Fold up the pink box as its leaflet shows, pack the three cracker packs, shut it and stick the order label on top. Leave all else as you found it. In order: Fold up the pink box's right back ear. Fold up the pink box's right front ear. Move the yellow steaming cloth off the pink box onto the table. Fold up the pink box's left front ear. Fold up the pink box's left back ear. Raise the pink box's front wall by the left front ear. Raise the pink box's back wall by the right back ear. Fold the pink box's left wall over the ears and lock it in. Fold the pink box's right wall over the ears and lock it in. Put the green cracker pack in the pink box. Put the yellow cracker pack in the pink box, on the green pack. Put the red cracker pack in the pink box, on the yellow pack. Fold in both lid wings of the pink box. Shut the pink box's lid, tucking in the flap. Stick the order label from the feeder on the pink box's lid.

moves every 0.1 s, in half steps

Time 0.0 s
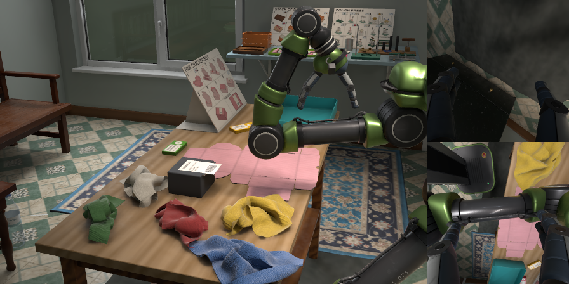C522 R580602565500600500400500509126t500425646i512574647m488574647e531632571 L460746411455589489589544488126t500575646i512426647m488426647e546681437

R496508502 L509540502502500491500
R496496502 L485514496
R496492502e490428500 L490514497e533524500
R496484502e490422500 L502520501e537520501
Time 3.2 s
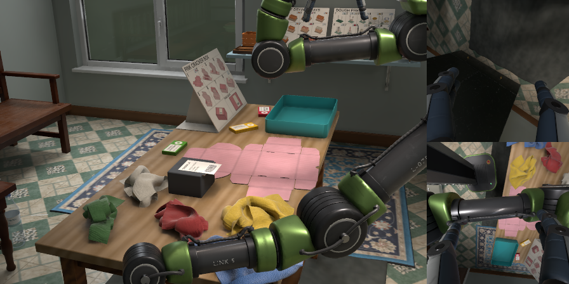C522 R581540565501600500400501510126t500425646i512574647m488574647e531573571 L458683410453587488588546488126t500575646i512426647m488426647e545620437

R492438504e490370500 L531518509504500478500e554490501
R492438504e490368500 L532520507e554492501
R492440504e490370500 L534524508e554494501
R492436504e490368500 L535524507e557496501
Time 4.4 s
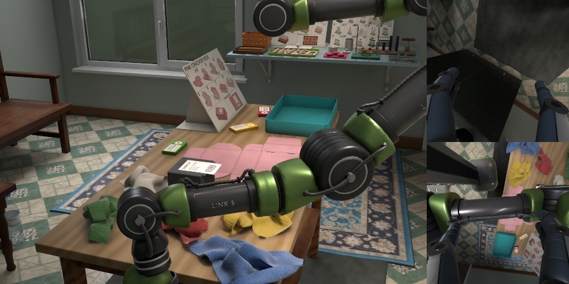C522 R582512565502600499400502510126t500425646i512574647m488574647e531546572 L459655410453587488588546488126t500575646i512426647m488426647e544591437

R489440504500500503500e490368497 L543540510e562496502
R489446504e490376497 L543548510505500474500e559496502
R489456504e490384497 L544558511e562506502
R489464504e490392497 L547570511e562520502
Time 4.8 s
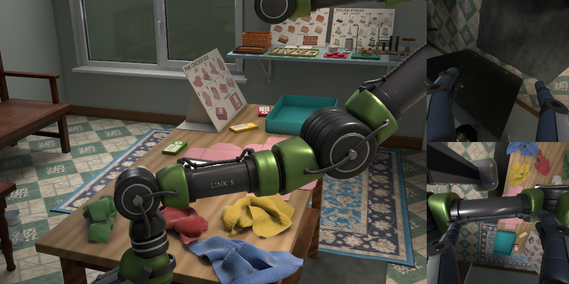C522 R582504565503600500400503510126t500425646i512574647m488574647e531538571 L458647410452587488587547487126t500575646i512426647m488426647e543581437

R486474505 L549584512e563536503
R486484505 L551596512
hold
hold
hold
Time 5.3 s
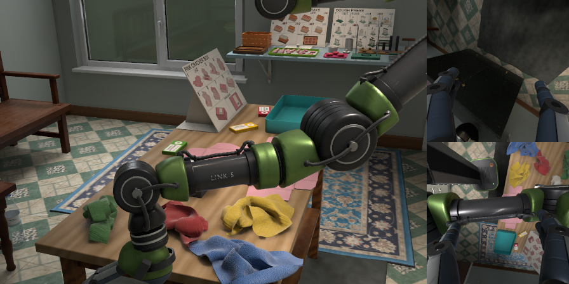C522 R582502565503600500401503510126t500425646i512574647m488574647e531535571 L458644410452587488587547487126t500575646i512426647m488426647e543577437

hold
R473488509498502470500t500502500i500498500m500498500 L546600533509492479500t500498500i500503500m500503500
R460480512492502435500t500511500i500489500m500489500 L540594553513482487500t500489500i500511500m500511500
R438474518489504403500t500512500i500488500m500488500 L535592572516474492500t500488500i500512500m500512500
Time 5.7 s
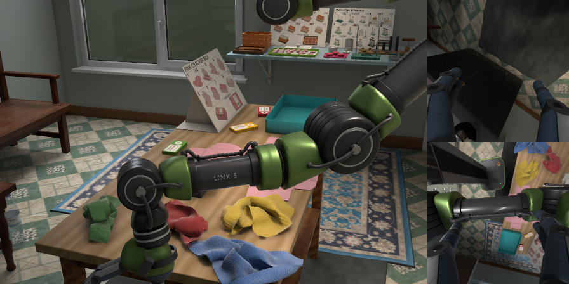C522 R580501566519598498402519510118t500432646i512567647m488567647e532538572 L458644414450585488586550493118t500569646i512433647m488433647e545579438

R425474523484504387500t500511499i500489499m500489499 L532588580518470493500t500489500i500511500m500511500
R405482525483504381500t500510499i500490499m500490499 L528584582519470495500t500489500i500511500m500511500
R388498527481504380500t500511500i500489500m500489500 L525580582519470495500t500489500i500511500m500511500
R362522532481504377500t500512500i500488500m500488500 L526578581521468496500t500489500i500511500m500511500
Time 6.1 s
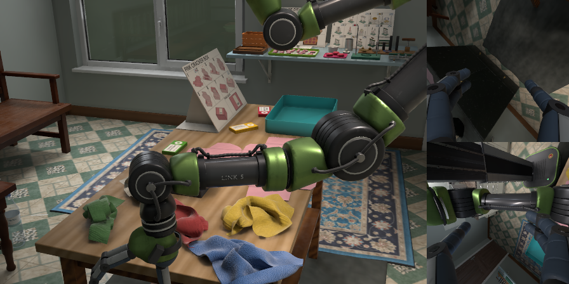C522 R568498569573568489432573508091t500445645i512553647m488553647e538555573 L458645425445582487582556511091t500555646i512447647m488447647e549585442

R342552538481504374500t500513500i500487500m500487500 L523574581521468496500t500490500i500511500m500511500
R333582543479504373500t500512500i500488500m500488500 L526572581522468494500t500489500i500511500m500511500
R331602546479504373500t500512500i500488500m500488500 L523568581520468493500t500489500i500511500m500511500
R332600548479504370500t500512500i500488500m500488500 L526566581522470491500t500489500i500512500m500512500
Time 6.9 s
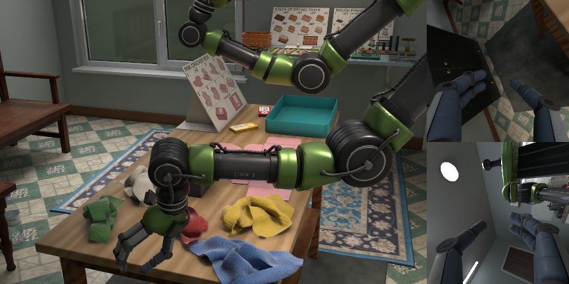C522 R528514580585449484549586489034t500474646i512525647m488525647e560584572 L460645449442581487567556548037t500528646i512473647m488473647e557591449

R305596560473502368500t500515495i500489497m500489497 L533556576524472488500t500490497i500508498m500508498
R301608562473502371500t500502500i500498500m500498500 L533554576524472488500t500495500i500504500m500504500
R300620563472500375500t500513496i500489498m500489498 L537552574524474485500t500491498i500506499m500506499
R303628566473498381500t500497503i500500502m500500502 L537550574524474485500t500481493i500515496m500515496
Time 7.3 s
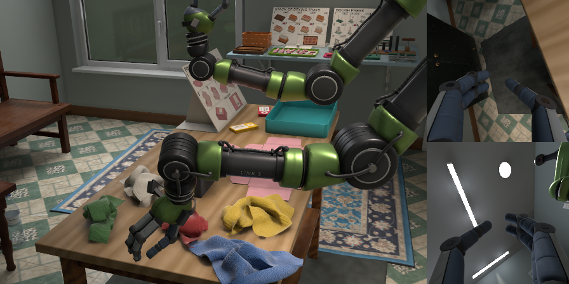C522 R503521587541409493589542480017t500483643i512518645m488518645e569592572 L464645460444582489559549564024t500520644i512478646m488478646e561594452

R306638568472496385500t500506499i500495499m500495499 L537548574524476485500t500498500i500502500m500502500
R313646573470494388500t500494502i500504501m500504501 L538546572523476483500t500491497i500508498m500508498
R320656573464492392500t500496501i500503501m500503501 L538544572523476483500t500510504i500494502m500494502
R330668576459488396500 L540542569522476481500t500508503i500495502m500495502
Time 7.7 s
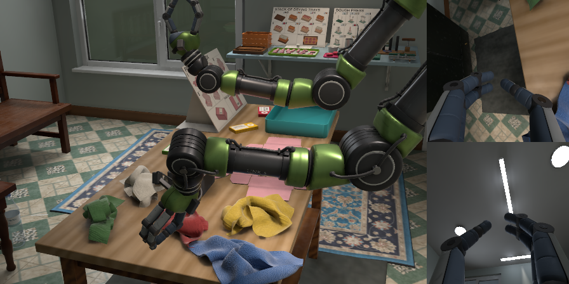C522 R478534597492401507598491480023t500479645i512520646m488520646e575595572 L468646471448585493551538577015t500516643i512483645m488483645e565596454

R340678577454486399500 L540540569522478481500
R355692578448486404500 L540538569522478481500
R372704578441488406500 L540536569523480480500
R393716577433490410500 L542534567523480480500
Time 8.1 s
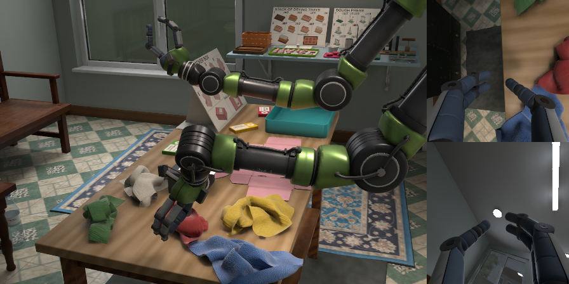C522 R459553608451418528585447495025t500478645i512521647m488521647e576596572 L474646481454589497544525586025t500522645i512479647m488479647e568598456

R413726574426494413500 L543532566523482480500
R434736563421496416500 L543530566521482479500
R454742553413498420500 L543528566521482479500
R478746536406500425500 L543524566521484479500
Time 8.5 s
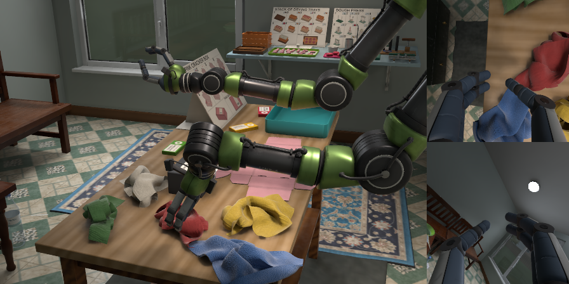C522 R450580618425458551560424525025t500478645i512521647m488521647e577596573 L480645491460592504536512592025t500522645i512479647m488479647e571600458

R494746518399500428500 L544524564520484477500
R510740490395500430500 L545522563520484477500
R524732465391498432500 L544520561520484477500
R537716432389496435500 L545518563521486476500
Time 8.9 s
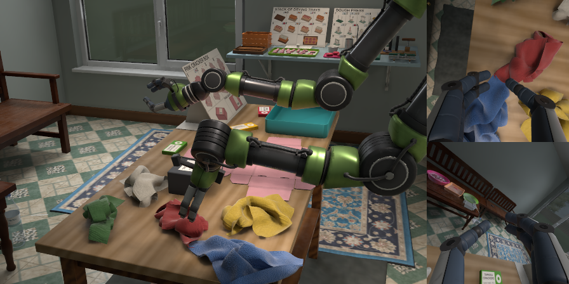C522 R452609617420512558537433565025t500478645i512521647m488521647e577596573 L487645500468594512529498596025t500522645i512479647m488479647e575601459

R548698408388494436500 L544516564521488476500
R556672384388490436500 L542516563519488475500
R567646367390486436500 L542516563519488475500
R577616354395482437500 L540516563519488475500
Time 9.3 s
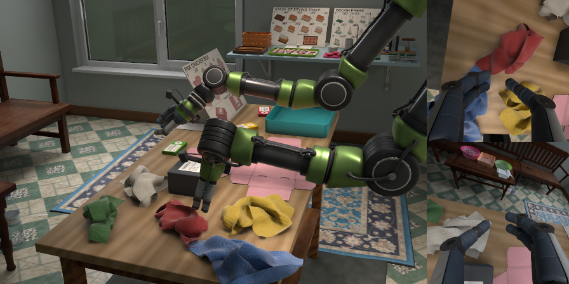C522 R461630599428562532518472594025t500478645i512521647m488521647e577596574 L494644510477595520522485596025t500522646i512479647m488479647e577602460

R583590349401478439500 L536518561518490476500
R588562356409474441500 L525520547513492480500
R587540373420472446500
R570528405440476456500 L505522514
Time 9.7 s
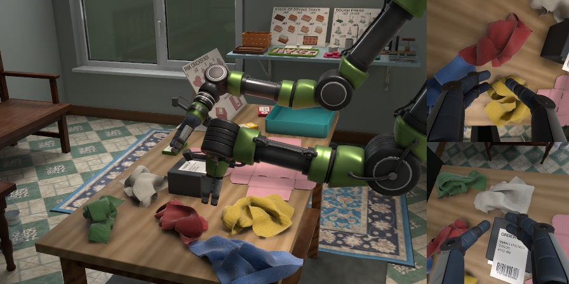C522 R473635578444583495505509599025t500478645i512521647m488521647e578597574 L499643516484595526516477596025t500522646i512479647m488479647e578602461

R550526438459482468500
R527528468476488479500
hold
hold
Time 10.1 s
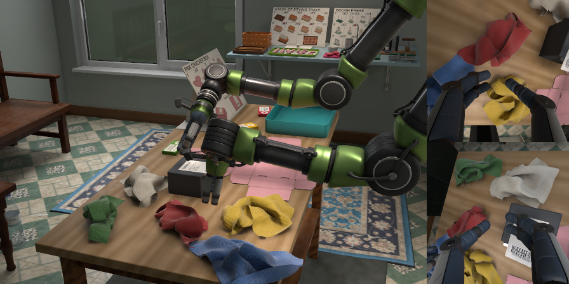C522 R479634570454586477499525597025t500478645i512521647m488521647e577596575 L499643517484595527516476596025t500522646i512479647m488479647e578602461

hold
R503540500
hold
R503542500
hold
R502546501 L498526503
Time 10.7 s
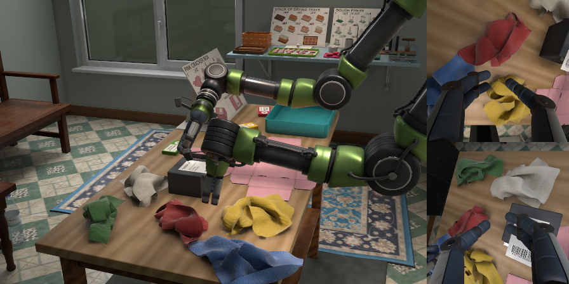C522 R479633570454586477498525597025t500478645i512521647m488521647e577596575 L499643517484595527516476596025t500522646i512479647m488479647e578602461

R502548501 L498528503
R502550501
hold
R502546501 L498526503
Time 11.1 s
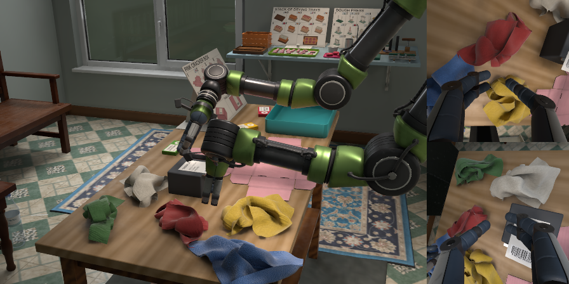C522 R479634570454586477498525597025t500478645i512521647m488521647e577596575 L499644517484595527516476596025t500522646i512479647m488479647e578602461

hold
hold
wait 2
B498495499
B495486497
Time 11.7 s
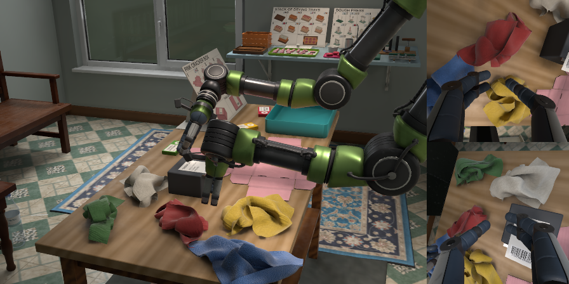C522 R479634570454586477498525597025t500478645i512521647m488521647e577596576 L499644517484595527516476596025t500522646i512479647m488479647e578602462

B491475495
B487466492
B483457490
B480449489
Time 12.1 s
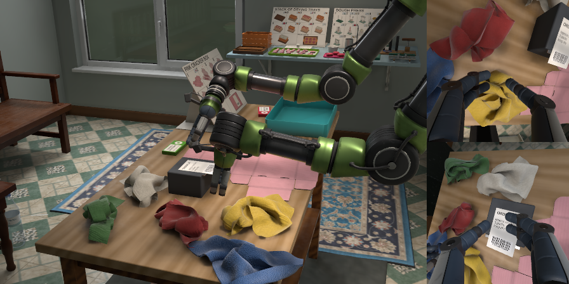C522 R487634586453586478500525597025t500478645i512521647m488521647e585596589 L505644533485595527518476595025t500522646i512479647m488479647e583602475

B478443488
R504546498496500489500 B476439486
B474436485
L500526503 B474434485
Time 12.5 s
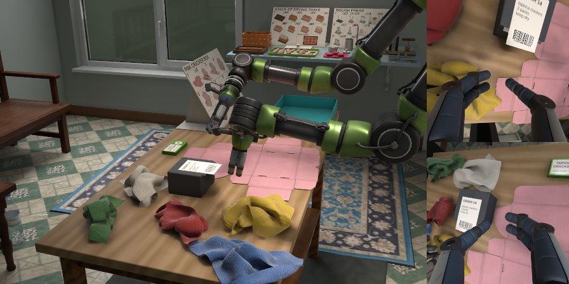C522 R502634616453586480504525597025t500478645i512521647m488521647e600596615 L519643562486595528522476595025t500522646i512479647m488479647e594602501

B474434485
L500528503 B475436486
B476439487
R504548498 B479444488
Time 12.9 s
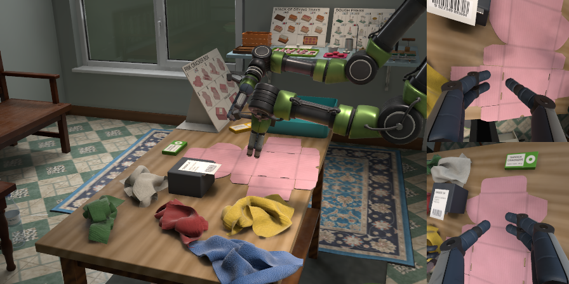C522 R520634646452586481508525596025t500478645i512521647m488521647e618596642 L534643592487595528526476594025t500522646i512479647m488479647e608602528

L500530500 B481451488
B484459490
B487468493
B491477495
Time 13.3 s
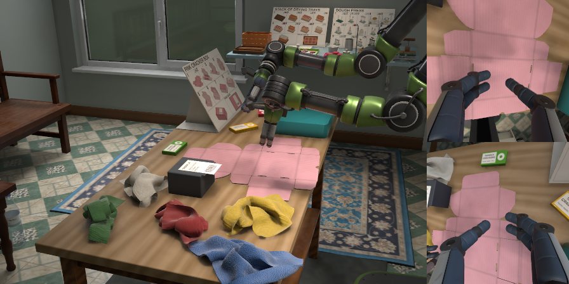C522 R533634667451586483511525596025t500478645i512521647m488521647e630596659 L546644612487595528528476593025t500522646i512479647m488479647e617602546

B495488497
hold
hold
hold
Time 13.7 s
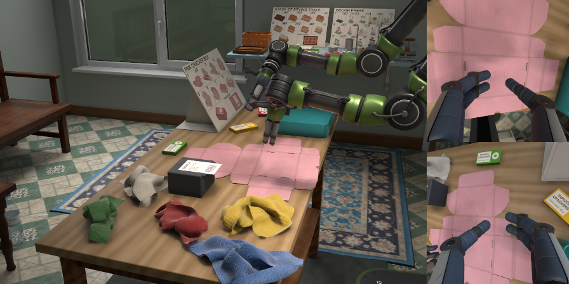C522 R535634670451586483511525596025t500478645i512521647m488521647e633596662 L548644615488595529529476593025t500522646i512479647m488479647e619602549

hold
hold
hold
L499524502
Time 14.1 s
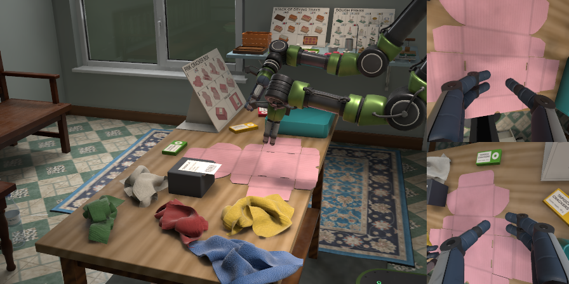C522 R535634670451586483511525596025t500478645i512521647m488521647e633596662 L548644615488595529529476593025t500522646i512479647m488479647e619602549

hold
hold
hold
hold
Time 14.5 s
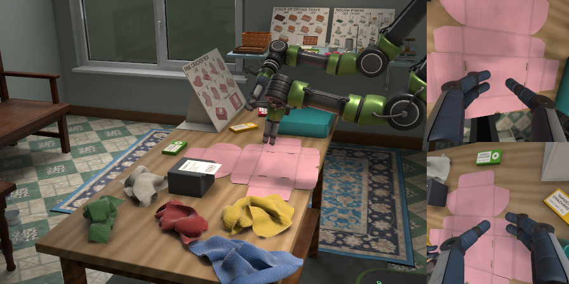C522 R535634670451586483511525596025t500478645i512521647m488521647e633596662 L548644615488595529529476593025t500522646i512479647m488479647e619602549

R512582497493500490500 L500558503
R522620494493500487500 L500592503
R530654490 L503624502495500496500
R536668490492500484500 L504636501
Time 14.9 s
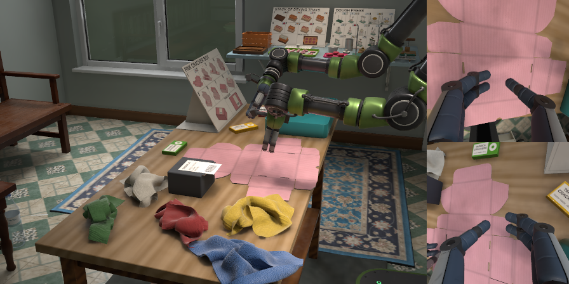C522 R537643670452586483511526596025t500478645i512521647m488521647e634596662 L547652615487595529529476593025t500522646i512479647m488479647e619602549

R539670489492500484500 L508632499
R540664488491500483500 L510618497
R538644486 L512594497496500492500
R535622487491500483500
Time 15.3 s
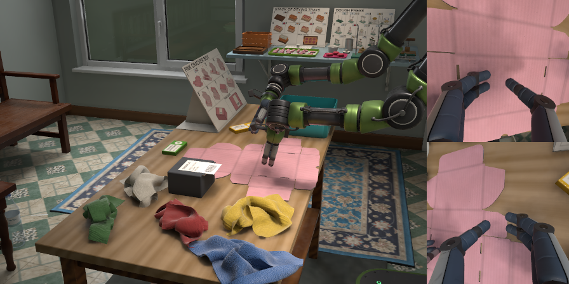C522 R539657669453586482511526596025t500478645i512521647m488521647e634596662 L547663615486595528529477593025t500522646i512479647m488479647e618602550

R533600487
hold
hold
hold
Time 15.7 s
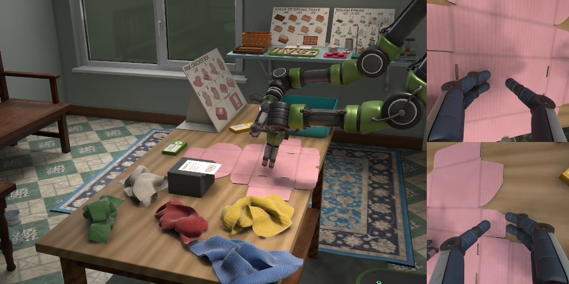C522 R540660669453587482512526596025t500478645i512521647m488521647e634596662 L548664615487595528529476593025t500522646i512479647m488479647e618602550

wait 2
R524570488 L510544497
L510550497
L511558496
L511562496
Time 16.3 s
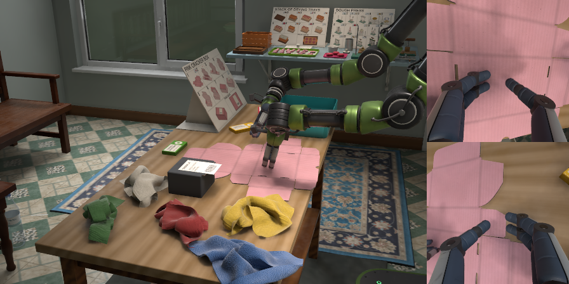C522 R540660669454587482512526596025t500478645i512521647m488521647e634596662 L547665615487595528529476593025t500522646i512479647m488479647e617601550

L514564495
L514566495
L515566497
Lm500497502
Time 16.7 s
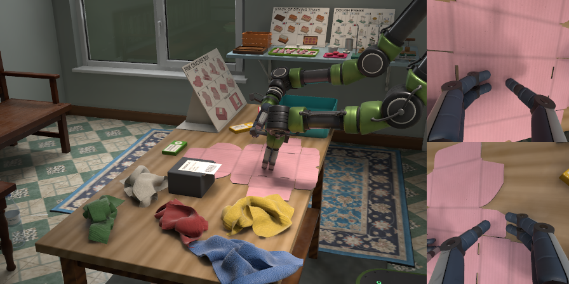C522 R540660669453587482512526596025t500478645i512521647m488521647e633596662 L547667615487595528529477593023t500522646i512479647m488484643e617601550

Lm500494504
Lm500492505
L516558502497500490500m500490506
Li500498501m500488506
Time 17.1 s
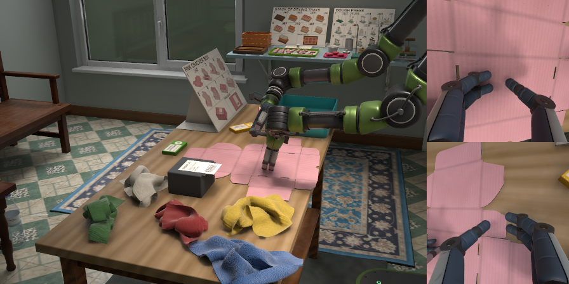C522 R540659669453586482512526596025t500478645i512521647m488521647e633596663 L547668614487595527529477593022t500522646i512481646m488485643e616601550

R527578488 Lm500487507
Li500497501m500486507
R532598484489500481500 Li500497502m500484508
R543632480484502478500 Lm500483508
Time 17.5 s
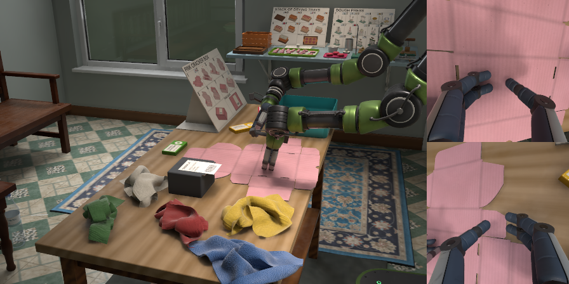C522 R540660669453586482512526596025t500478645i512521647m488521647e633596663 L547668614487595527529478593022t500522646i512480646m488485643e616601551

R550650478483502477500 Li500497502m500482508
R547640478 Lm500480508
R544620476487500477500 Li500497501m500479508
R543608470 L516560499m500478508
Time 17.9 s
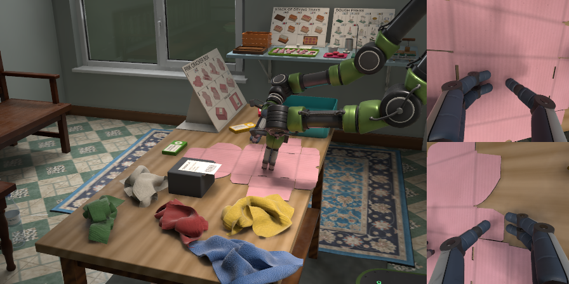C522 R540666669453586481512528595025t500478645i512521647m488521647e631594664 L547667615488596527529478593023t500522646i512480647m488484644e616601551

R542602462 Li500496501m500477508
R541600453
R537596452 Lm500476508
R534590458 L516562499
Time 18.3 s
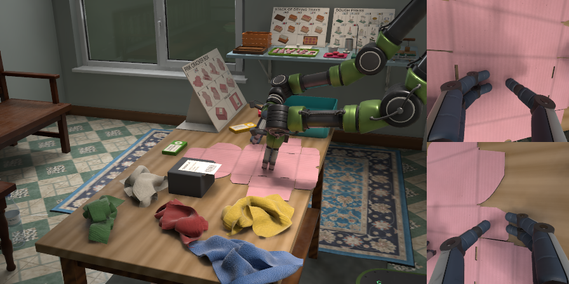C522 R540666666454586481513528595025t500478645i512521647m488521645e631594663 L547667615488595527529477593024t500522646i512478647m488483645e616601551

R531574466492500481500m500501502
R523552470496502482500 Li500501500m500476507
R514530468503504482500 Lm500475507
R504512465516510482500m500493500 Li500502500
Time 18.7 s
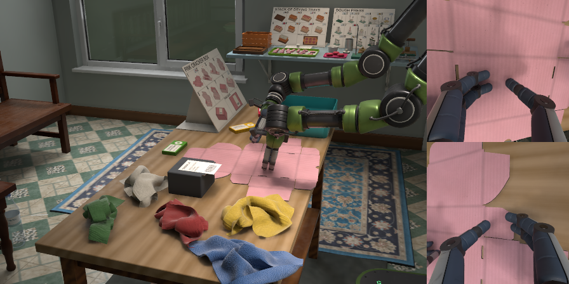C522 R539663664455588485514524596030t500478645i512521647m488531649e633596660 L547667615488596527529478593024t500522646i512478647m488484645e616601551

R502506461525512481500m500489498 Lm500473507
R499508459530516480500m500485497 Li500501500m500472507
R500518464523514483500m500482496 Li500501499m500471507
R502530474514510485500m500480495
